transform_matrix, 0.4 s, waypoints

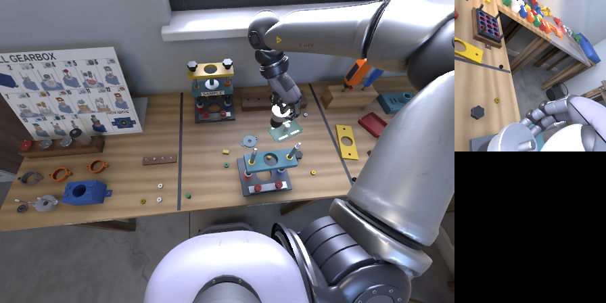R 431 -196 219, 2 0 -100, -77 -63 -1, 42, tips 14 10 105, 22 64 105, 6 65 105, -8 36 47. Base. Head -6 63. Camera 115 -8 615, 45 -4 -89, -10 -99 0
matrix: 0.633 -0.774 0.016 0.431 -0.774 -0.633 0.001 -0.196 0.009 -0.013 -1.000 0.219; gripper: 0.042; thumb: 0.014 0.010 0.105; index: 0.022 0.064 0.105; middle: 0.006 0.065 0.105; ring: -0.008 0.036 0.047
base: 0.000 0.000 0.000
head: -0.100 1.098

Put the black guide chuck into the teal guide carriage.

matrix: 0.072 -0.997 0.004 0.334 -0.997 -0.072 -0.004 -0.164 0.005 -0.004 -1.000 0.243; gripper: 0.028; thumb: 0.018 0.052 0.090; index: 0.018 0.041 0.099; middle: 0.005 0.043 0.097; ring: -0.008 0.035 0.047
head: -0.099 1.096
